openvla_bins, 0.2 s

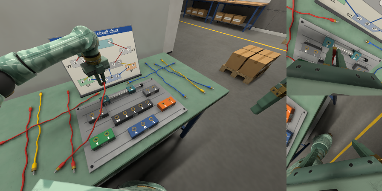R 376 43 282, 0 68 73, 99 8 -7, 110. L -217 -71 542, 0 67 74, 70 -53 49, 13. Base. Head 6 47. Camera 496, 0 -68 -74

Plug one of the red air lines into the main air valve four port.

128 128 128 128 128 128 255 159 134 123 111 138 110 0 128 128 128 128 128
